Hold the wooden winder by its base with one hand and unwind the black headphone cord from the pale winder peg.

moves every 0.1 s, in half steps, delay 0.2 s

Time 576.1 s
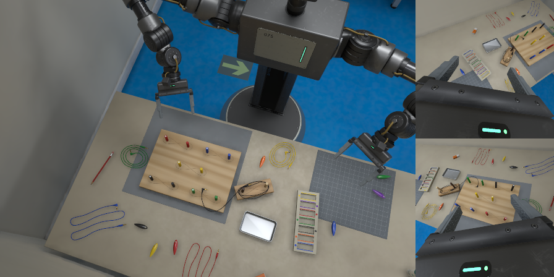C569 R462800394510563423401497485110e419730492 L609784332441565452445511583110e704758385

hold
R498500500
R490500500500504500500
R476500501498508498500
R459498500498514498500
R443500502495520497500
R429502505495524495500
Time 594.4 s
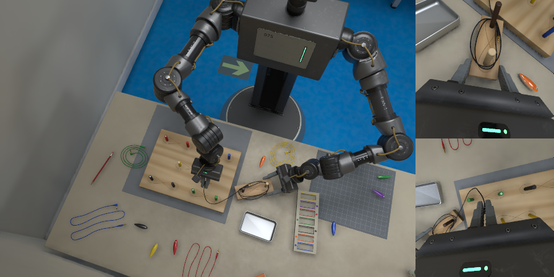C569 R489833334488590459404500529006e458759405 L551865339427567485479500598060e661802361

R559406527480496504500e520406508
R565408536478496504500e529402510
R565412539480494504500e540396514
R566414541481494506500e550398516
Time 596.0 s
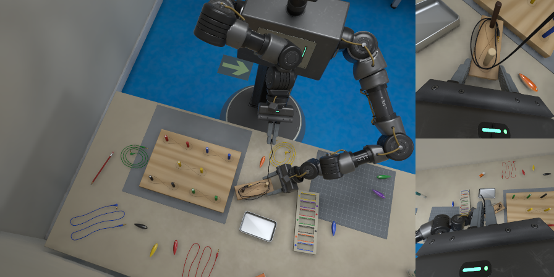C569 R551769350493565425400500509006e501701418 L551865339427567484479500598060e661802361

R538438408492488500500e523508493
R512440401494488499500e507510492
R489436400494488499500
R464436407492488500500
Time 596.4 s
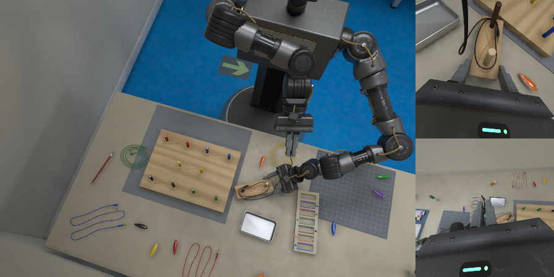C569 R558757331499563422400500501006e507702416 L551865339427567484479500598060e661802361

R442438418492490500500
R423438432492490500500
R410438449491490498500
R403438473491488498500
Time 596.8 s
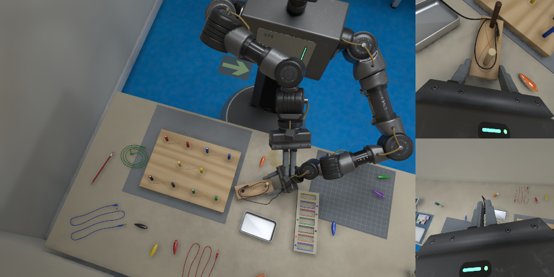C569 R546744316505559419400500493006e500704415 L551865339427567485479500598060e661802360

R401438494491488498500
R404438520490490500500
R412440541489490498500e404480557
R425440561491490498500
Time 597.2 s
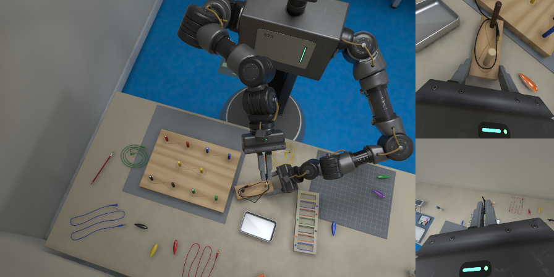C569 R529733315511554417401500487006e482702421 L551865339427567485479500598060e661802361

R436438575491490498500
R457438589491492498500
R477438597491494498500
R504438597491496498500
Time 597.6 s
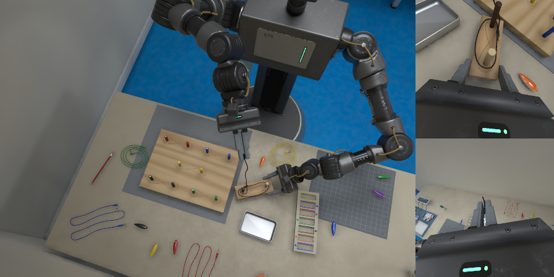C569 R516721330518548414402500480006e464698436 L551865339428567485479500598060e661802361

R524438595491498498500
R547440586492500500500e512458559
R565440574492502500500e535454550
R581440557491500498500e554456532
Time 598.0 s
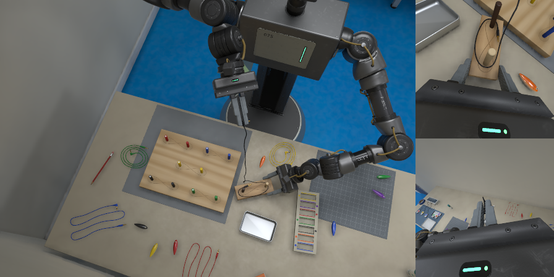C569 R521707351520541411402500478006e460692450 L551865339427567484479500598060e662802361

R592440538491500498500
R597438513489500498500
R598438492489500498500
R593438468489500496500
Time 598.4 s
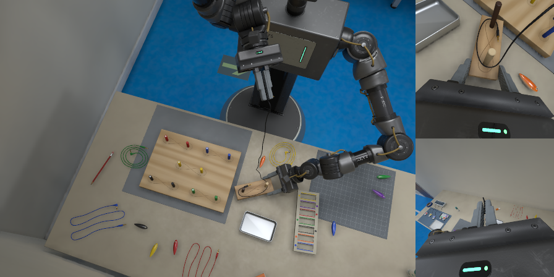C569 R537696357520535409402500478006e473684454 L551865339427567484479500598060e661802361

R583438448489500496500
R565440427489500498500
R547442413489500498500
R522452399489500498500
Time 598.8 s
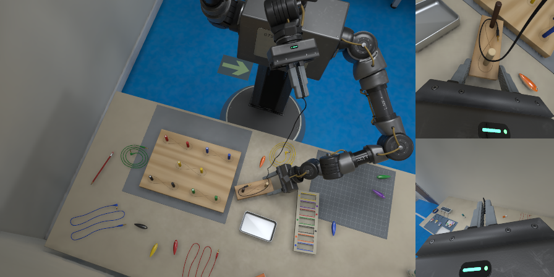C569 R554683347521529407402500479006e493681447 L551865339427567484479500598060e661802361

R498462392491500498500
R466468395491500498500
R441472402
R412476422494500499500
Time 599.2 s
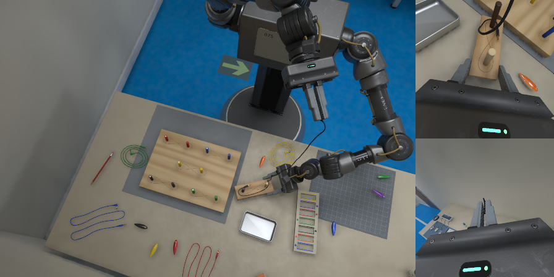C569 R554674324521524405402500478006e505686435 L551865339427567485479500598060e661802360

R397482446
R386488483498502498500
R389498517498504498500e406490530
R399502554500506500500e391480555
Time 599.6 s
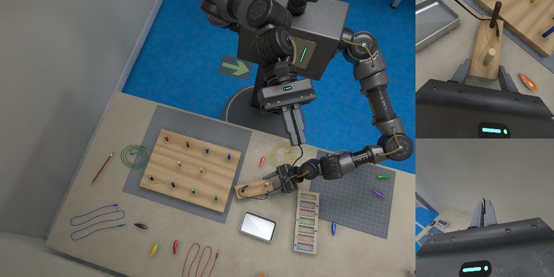C569 R537672315521522405402500478006e500690430 L551865339427567485479500598060e661802360

R410506578502508500500e392480570
R420508588502508500500e403484573
R423510590502508502500
R423510592504508501500
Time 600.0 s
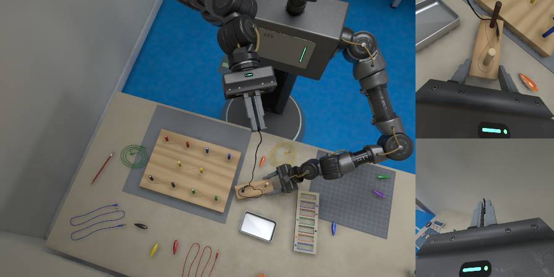C569 R518673329516521404401501483006e478687443 L551865339427567485479500598060e661802361

R423510592504508501500
R425508591502510500500
R429508588502510500500
R436508577504508501500
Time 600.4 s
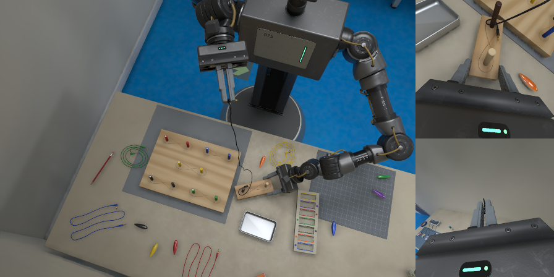C569 R502675347510522403401500489006e462687459 L551865339428567485479500598060e661802360

R446506564504506501500
R458506552502506500500e464516534
R467504539
R480502523
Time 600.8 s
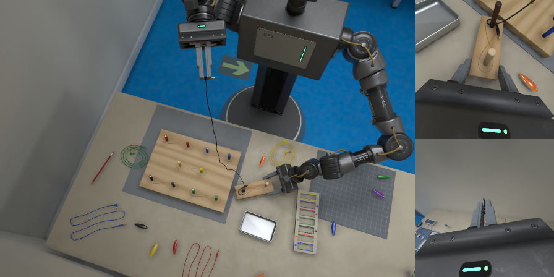C569 R491676361505524403400500494006e453690470 L551865339427567484479500598060e661802361

hold
hold
hold
hold
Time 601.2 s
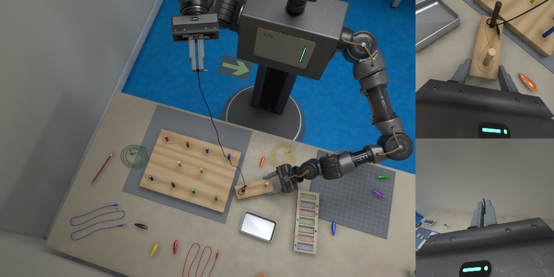C569 R489676364505524403400501495006e451691472 L551865339428567485479500598060e661802361

hold
hold
R489512506502504500500
R476526511506506499500
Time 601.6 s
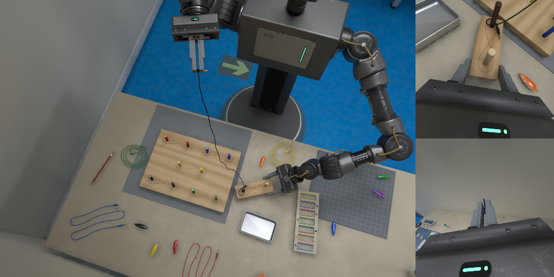C569 R489676364505524403400501495006e451691472 L551865339428567485479500598060e661802361

R459544519510510498500e474520503
R448560525514512497500e468526503
R437574530517516494500
R430582535519518494500
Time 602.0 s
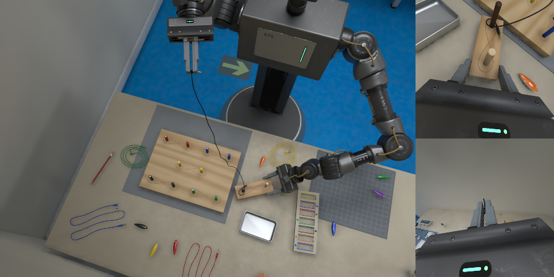C569 R482684368499529404400502501006e447694473 L551865339428567485479500598060e661802360

R426582538519520494500e470520533
R426584538520520496500e472522532
R426584538520518496500e471526528
R426586538519518494500
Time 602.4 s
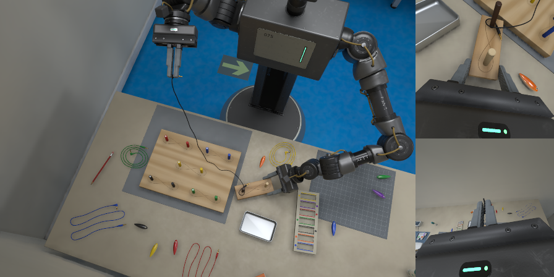C569 R465703376487543411402505517006e440699478 L551865339428567485479500598060e661801361

R426586538519520494500
R428586537519520494500e476526523
R430586537519518494500e479524527
R430586537519518494500e482522532
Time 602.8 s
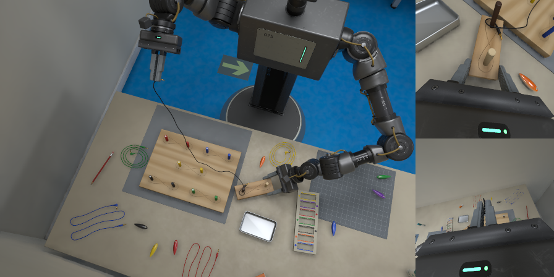C569 R452719383479553418404506529006e434706483 L551865339428567485479500598060e661802361

R432588537518518496500e479526527
R434590536518516496500e475534517
R439592533515514495500e472542512
R441596531515514495500e471546510
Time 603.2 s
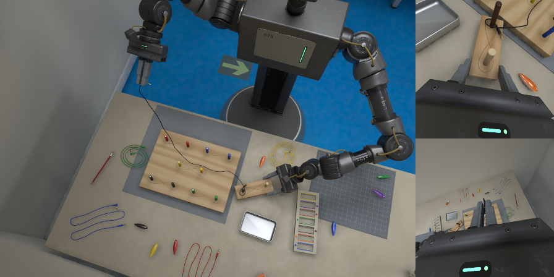C569 R438737390472564428409505541006e429712489 L551865339428567485479500598060e661802360

R445598530513514495500e471548508
R447598529514514497500e471550508
R451600529512512498500e473552508
R456602525512510498500e473554510
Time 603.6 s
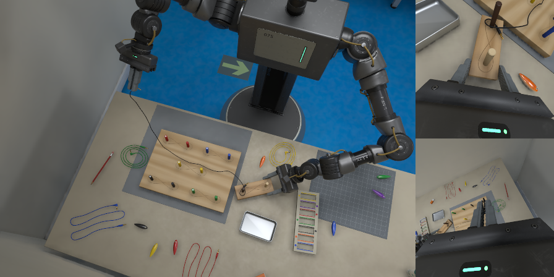C569 R427757396468571438413504550006e423722491 L551865339428567485479500598060e661802361

R458604523509510496500e475556509
R462604522508508498500e478556511
R465606520508508498500
R469606519506506499500
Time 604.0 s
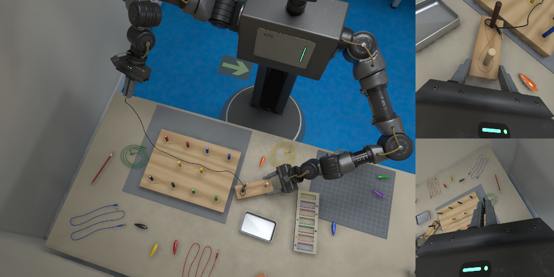C569 R418778401465576445417502556006e418733493 L551865339428567485479500598060e661801360

R473606516504504499500
R475608516504504499500
R478608513
R480610512502502498500
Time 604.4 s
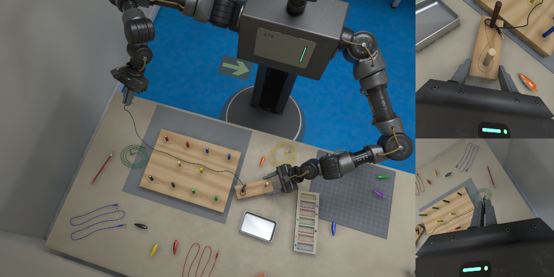C569 R412800404464578450419501559006e414745495 L551865339428567485479500598060e661801361

R482610510502502498500e492560512
R482610510502502500500e494560509
R482610510502502500500e496554511
R480606510500502500500e496546511
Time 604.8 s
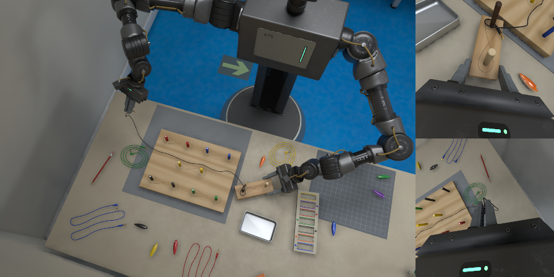C569 R408826407464580452420500560006e413757497 L551865339428567485479500598060e661802360

R480608512500502500500
R482606512500502500500
R485592507
R489578504500500498500
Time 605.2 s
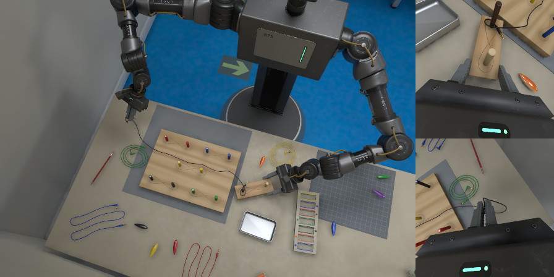C569 R404845409463580454421499562006e412765497 L551865339428567485479500598060e661802360

R495562503500500498500
R498550500500500500500
R500540500e502520489
R500532500e501522496
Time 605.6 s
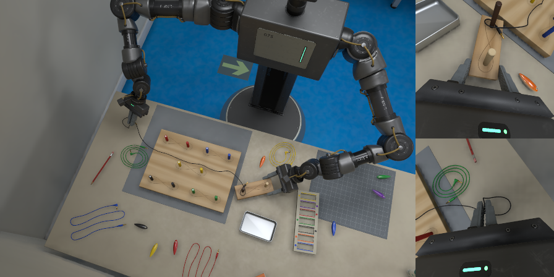C569 R403859410463581454422500562006e412769494 L551865339428567485479500598060e661802360

R500520502
hold
hold
hold
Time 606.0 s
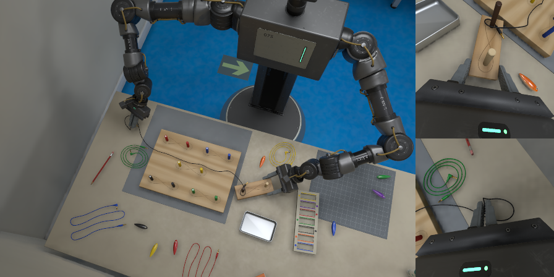C569 R403863410463581454422500562006e412771494 L551865339428567485479500598060e661802360

hold
R500500500 L500500500500500500500
hold
hold
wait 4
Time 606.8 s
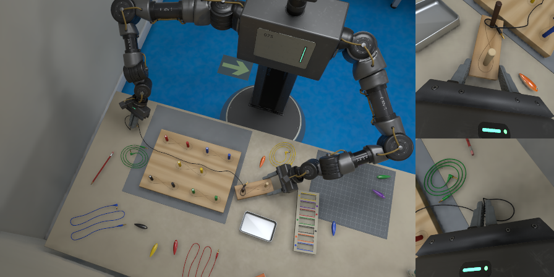C569 R403863410463581454422500562006e412771494 L551865339428567485479500598060e661802360

hold
R500500500500500500529 L500500500500500500528
hold
hold
L498498502
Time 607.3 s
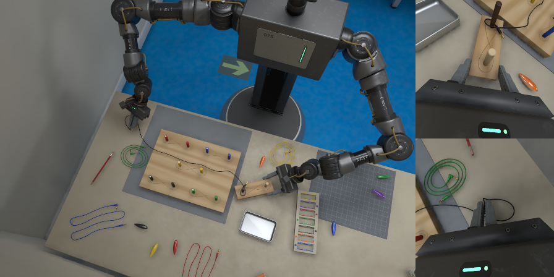C569 R403863410463581454422500562013e412771493 L551865339428567485479500598061e661802360

hold
hold
hold
R500498500
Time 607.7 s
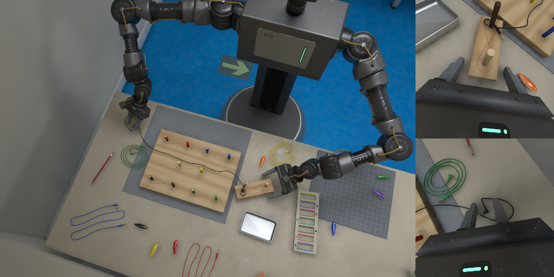C569 R403863410463581454422500562035e412771493 L551865339428567485479500598088e661802360

hold
R503490504 L506494501
R508480509 L513484501
R511462514 L521468504
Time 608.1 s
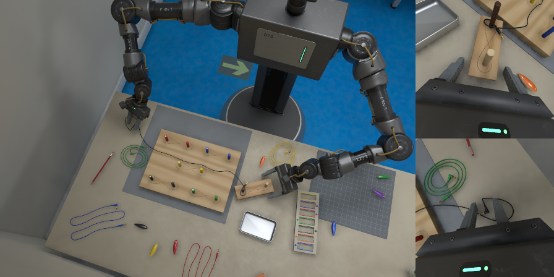C569 R403863410463581454422500562035e412771494 L551865339428567485479500598088e661801360

R514448518 L528456506
R514434519 L533444510
R514422518 L536436507
R513416516 L538426506
